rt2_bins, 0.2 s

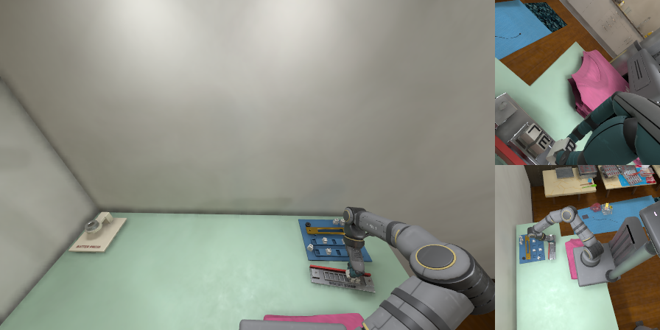R 338 -211 871, 0 0 -100, -99 12 0, 5, tips 13 25 105, 13 47 106, 5 37 53. Base. Camera 27 161 1576, 81 3 -58, 3 -100 0

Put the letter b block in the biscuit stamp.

0 127 128 126 130 130 130 255 128 128 128 128 128 128 128 128 128 128 128 128
